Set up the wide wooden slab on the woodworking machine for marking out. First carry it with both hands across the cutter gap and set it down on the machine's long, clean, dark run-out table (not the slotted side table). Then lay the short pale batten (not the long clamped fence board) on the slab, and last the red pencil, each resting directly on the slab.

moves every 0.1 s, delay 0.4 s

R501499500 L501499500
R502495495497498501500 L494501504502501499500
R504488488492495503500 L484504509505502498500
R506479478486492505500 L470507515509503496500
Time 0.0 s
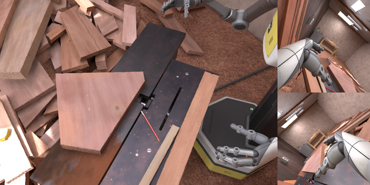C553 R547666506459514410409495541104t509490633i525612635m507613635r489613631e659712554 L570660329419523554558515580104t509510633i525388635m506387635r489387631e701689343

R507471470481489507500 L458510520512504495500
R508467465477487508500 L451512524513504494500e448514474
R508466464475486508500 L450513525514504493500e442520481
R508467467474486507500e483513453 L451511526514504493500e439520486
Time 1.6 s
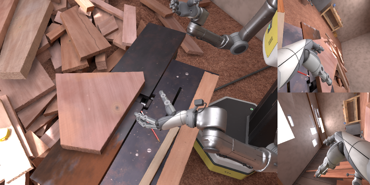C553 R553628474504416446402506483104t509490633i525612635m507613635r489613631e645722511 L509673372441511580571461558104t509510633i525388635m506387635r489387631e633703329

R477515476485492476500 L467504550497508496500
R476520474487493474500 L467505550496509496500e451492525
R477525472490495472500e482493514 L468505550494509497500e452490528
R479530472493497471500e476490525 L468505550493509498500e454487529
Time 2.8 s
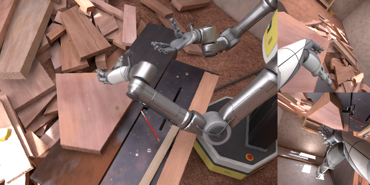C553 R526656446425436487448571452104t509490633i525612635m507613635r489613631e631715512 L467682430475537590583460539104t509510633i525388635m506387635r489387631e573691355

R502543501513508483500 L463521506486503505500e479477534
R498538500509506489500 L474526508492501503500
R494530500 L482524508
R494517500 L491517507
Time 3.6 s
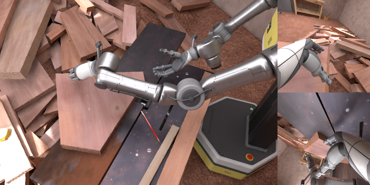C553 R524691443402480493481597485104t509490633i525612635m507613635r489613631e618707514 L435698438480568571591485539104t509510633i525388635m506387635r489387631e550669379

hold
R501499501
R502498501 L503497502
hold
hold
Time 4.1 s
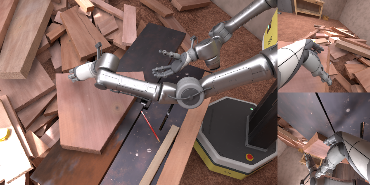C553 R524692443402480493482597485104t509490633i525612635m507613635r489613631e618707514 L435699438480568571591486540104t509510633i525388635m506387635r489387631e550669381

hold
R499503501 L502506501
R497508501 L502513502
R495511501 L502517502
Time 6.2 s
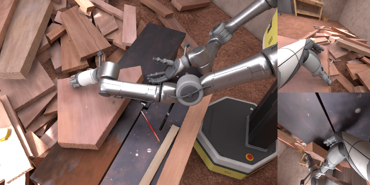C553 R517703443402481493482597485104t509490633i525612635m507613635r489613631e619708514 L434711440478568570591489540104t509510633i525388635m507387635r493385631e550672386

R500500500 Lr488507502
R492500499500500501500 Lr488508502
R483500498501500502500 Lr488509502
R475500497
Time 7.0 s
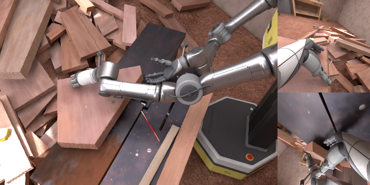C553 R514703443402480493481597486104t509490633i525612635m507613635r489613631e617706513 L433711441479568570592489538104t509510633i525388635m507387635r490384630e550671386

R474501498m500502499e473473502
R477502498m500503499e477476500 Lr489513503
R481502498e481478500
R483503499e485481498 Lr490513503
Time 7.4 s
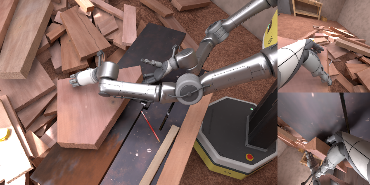C553 R502703441402479493481597486104t509490633i525612635m506611636r489613631e609700510 L433711441479567571592489538104t509510633i525388635m507387635r489384631e550671386

R484503500m501503499e489485496
R489503501e494492496
hold
Ri500498501m501502498 L503510499
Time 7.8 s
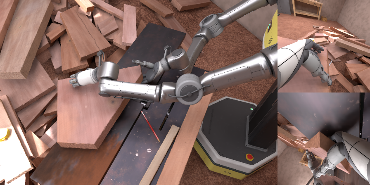C553 R492703440402480493481597486104t509490633i525612635m506611636r489613631e599690510 L433711441479567571592489538104t509510633i525388635m507387635r488386631e550671386

R497503502 Lr491509501
Rt501505501
Rt502513501
Rt504526503 Lr491508502
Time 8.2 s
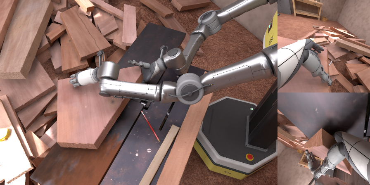C553 R489703439402482492483598485104t509490633i525614634m506613636r489613631e596685509 L434710440478568571592489538104t509510633i525388635m507387635r488388632e550671386

Rt506537502
Rt507539497
Rt508542489 L503509498r492508502
Rt508539483
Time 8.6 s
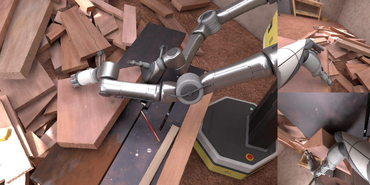C553 R488703439402483492484598485101t510496634i525614634m506613636r489613631e596685509 L434711441478568570592489538104t509510633i525388635m507387635r488388631e550671386

Rt508535477 Lr492507502
Rt508532474i500497501
Rt508531473m501500499
Rt508531473i499493503m500498500
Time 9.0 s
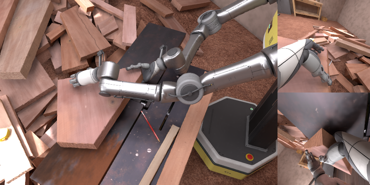C553 R488703439402483492484598485053t518544632i525614634m506613636r489613631e596685509 L434711441478568570592489538104t509510633i525388635m507387635r488388631e550671386

Rr500498501
Ri500495502m500499500 Lr491506501
hold
R501503502500499503500 L505509497
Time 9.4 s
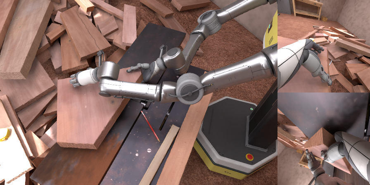C553 R488703439402482492483598485045t520556627i525617633m507615634r489615631e596685509 L434710441479567571592489538104t509510633i525388635m507387635r489388632e550671386

R503502501499498503500 L508508495
R506500501499496503500 L511507493
R508498500499495503500 L514506493
R509497499500495502500r499496501 L513506494
R509497499500496501500i500492503m499495501 L512505494r489508503
R508496499t507528475 L513497494r488508503e504505494
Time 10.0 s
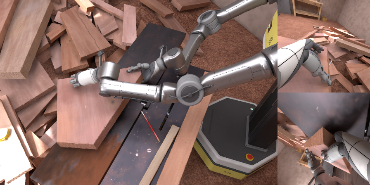C553 R488703439402481491482597485045t520557626i526618633m507617634r489616631e596685510 L434711440479567571592489538104t509510633i525388635m507387635r490387631e551672385

R507495499r500494502 L516486492e505504489
L520473489502498496500r489509502e505502481
L523461486504499496500e506499475
L527455481509500496500r501499499e509501472
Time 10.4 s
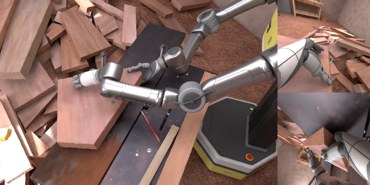C553 R489702439403478486481597483046t521558626i525620632m507619634r489617630e597686513 L437710439479567571592489538104t509510633i525388635m507387635r490386631e553676380

R505495499500498499500 L529455476514501496500r506494498e513504471
L531462468520501495500r507493498e519511470
L532468463525501494500r507496499e524517471
L534477459528500493500e529523475
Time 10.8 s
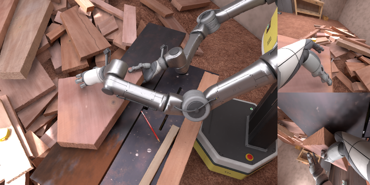C553 R490702438404477486480596483046t521558625i526620632m507619634r489618630e597687514 L444701434480567572591486539104t509510633i525388635m507387635r478394633e557678371

L534483457529498491500e532525479
L532490457529496489500
R503496500 L529494457528494488500
L525496457527491487500
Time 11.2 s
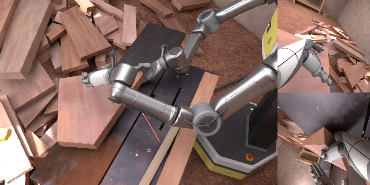C553 R490702438404477486480596483046t521559625i526621632m507620634r489618630e597687514 L456685423484548586590471533104t509510633i525388635m507387635r486387631e565682358

L523495456526489486500
L519495456524488485500e526515491
R503496499 L516495456522486484500e523511491
L513495456520485483500
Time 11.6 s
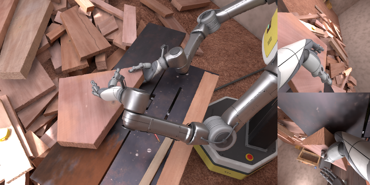C553 R491702439404477486480596483046t521558625i526621632m507620634r489618630e597687514 L467679406482514597582448523104t509510633i525388635m507387635r488387631e578692349

L512495455519483483500
L511498456517482483500
L510504457516482482500
L510510457514481482500e517499487
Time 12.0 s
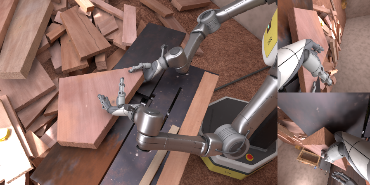C553 R491702439404477486480596483046t521558625i526621631m507620634r489618630e597687514 L474677388465487593565426514104t509510633i525388635m507387635r488387631e590698344

R502497499 L511516458513481481500
L511522460512481482500
L509526462511481483500
L504532473508486487500
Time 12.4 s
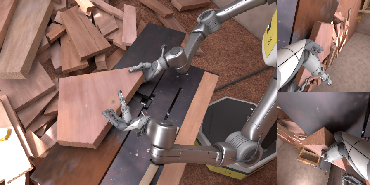C553 R491702439404477486479596483046t521559625i526621632m507620634r489618630e597687514 L477677369439477576542409507104t509510633i525388635m507387635r488387631e599698336

L498536487505492492500
L495534498502496496500e497511513
L496526502e496510514
L499514503
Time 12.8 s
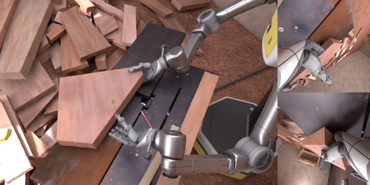C553 R491702438404477486480596483046t521559625i526621632m507620634r489618630e597687514 L480686351416485553517401498104t509510633i525388635m507387635r488387631e607698331

hold
hold
L501498500
hold
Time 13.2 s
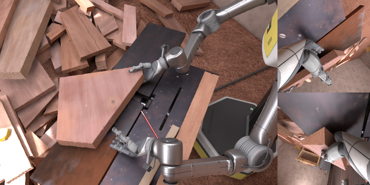C553 R491702438404477486480596483046t521558625i526621632m507620634r489618630e597687514 L478700347411489545509401494104t509510633i525388635m507387635r488387631e608701335

hold
Le502488485
Le505473468
Le505463460
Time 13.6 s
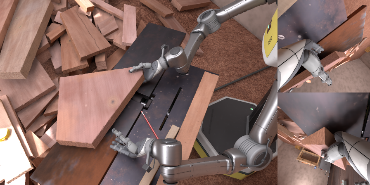C553 R491701438404477486480596483046t521559625i526621631m507620634r489618630e597687514 L477701348411489545509401495104t509510633i525388635m507387635r488387631e608701335

Le503460462
Le499458467
L502498501e496457472
Le494458477
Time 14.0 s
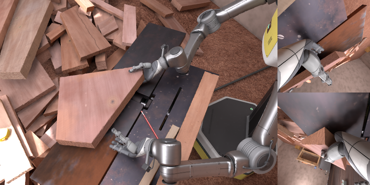C553 R491701438404477486480596483046t521558625i526621632m507620634r489618630e597687514 L477701348411489545509401494104t509510633i525388635m507387635r488387631e609697329

Le492461481
Le492465486
Le491470490
L502498499e493481495
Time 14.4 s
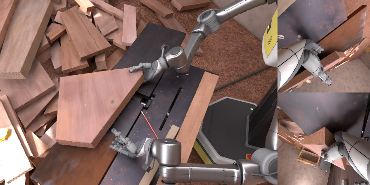C553 R491701438404477486480596483046t521559625i526621631m507620634r489618630e597687514 L477701348411489545509401494104t509510633i525388635m507387635r488387631e610680315

Le496494499
hold
hold
L493499505500502500500
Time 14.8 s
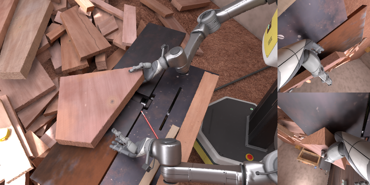C553 R491701438404477486480596483046t521559625i526621631m507620633r489619630e597687514 L477701348411489545509401495104t509510633i525388635m507387635r488387631e607664308

R502497500 L484501508501503500500
L477502511501504500500
R502497500 L476503512500503499500
L476501514500502500500
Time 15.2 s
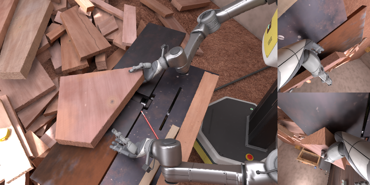C553 R491701438404477486480596483046t521559625i526621631m507620634r489618630e597687514 L477702347411489545509401495104t509510633i525388635m507387635r488387631e607662307

L476500516
L476500517500500500500
L476500516
L479500514
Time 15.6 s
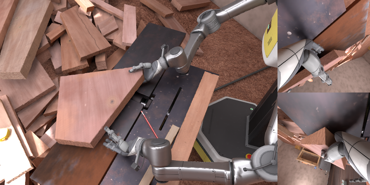C553 R491701438404477486480596483046t521559625i526621631m507620634r489618630e597687514 L469703351414489549508401493104t509510633i525388635m507387635r488387631e599667313

L482500512
L485499511m500498499
L487499510
L488500509m500497499
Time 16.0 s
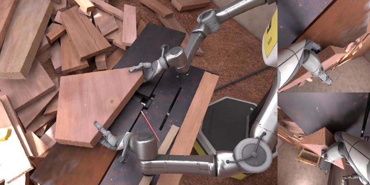C553 R491701438404477486480596483046t521559625i526621631m507620633r489619630e597687514 L458704358414489550508401493104t509510633i525388635m506388636r488387631e589670320

L489500509
L492500507
R502498501 L495499506i500503501
R502498502 L497499506m501497498
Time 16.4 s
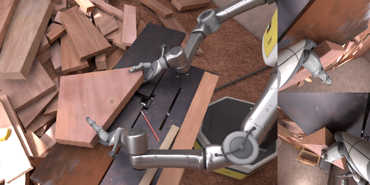C553 R491701438404477486480596483046t521559625i526621631m507620633r489619630e597687514 L451704362414490550508401493104t509510633i525387635m506388636r488387631e582670326

L497499507i500503501
Lt501492501
R502499503 Lt503483502m500496498
R502499502 L499499504t505470502
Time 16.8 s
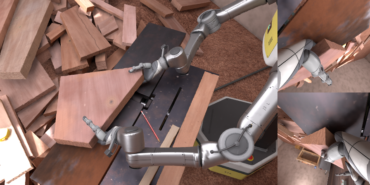C553 R491701438404477486480596483046t521559625i526621631m507621633r489619630e597687514 L448704362414492550505400494104t509510633i525386634m506388636r488387631e578669328

Lt506463500
Lt507460494i500503501
R503499502 Lt508460486
L498499504t508462481
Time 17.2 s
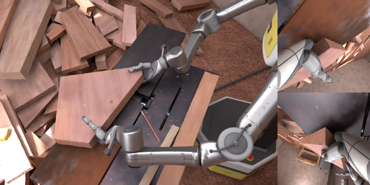C553 R491701438404477486480596483046t521559625i526622631m507621633r489619630e597687514 L448704363414493550505400494097t510501634i525387634m507389636r488387631e578669328

Lt508467475
Lt507469473
R503499503 Li499505502m500499499
Lt507470473i499504502
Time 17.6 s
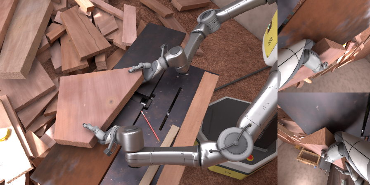C553 R491701438404477486480596483046t521559625i526621631m507621633r489619630e597687514 L448704363414493550505400494048t519452629i525387635m507388636r488387631e578669328

Lm500499499
Li500505502
R503498503 L499500504
R502494503502499501500 L498496505502500504500
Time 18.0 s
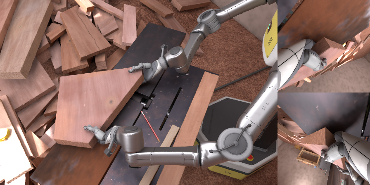C553 R491701438404477485480596483046t521559625i526621631m507621633r489619630e597687514 L448704363414491550507400493044t520446626i525384634m507386635r488386631e578670329

R500489504503499503500 L496491505503500506500
R499485504504499505500 L495487505504500508500
R499481505505499507500 L496482505504499509500
R500479505505499509500 L497478505505499510500t507474476i500510504m500506501
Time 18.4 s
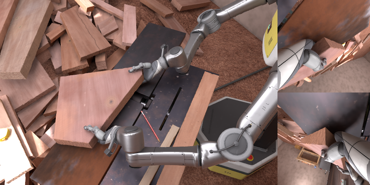C553 R491701438404477485479596483046t521559625i526622631m507621633r489619630e597687514 L448704363414490550507401493044t520445625i525383633m507385635r488386631e578670329

R501476504505499510500t506524478i501485506m500488503 L498473504506499511500t506476478i500513505m500509502r500508502
R501471503506499511500i501483508m500486504 L498468504507499512500i500516506r500510503
R501468503506500512500t505522480i502480509m501483505r501487504 L499465504508499513500t506478479
R501468503505500513500m501482505 L498461503508499515500
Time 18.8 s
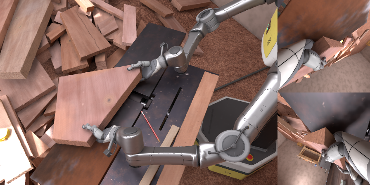C553 R489697438406471483473596488049t521561624i524626629m506626632r488622629e596685515 L446701364415481549515402488047t521441623i525377630m507377632r488379629e579675331

R501470502505500514500t505522480r502488504 L499463502509499515500m500516505
R500472502505501516500 L500467501508499514500
R501478501504502514500 L502475501508498512500
R502486502 L502483502
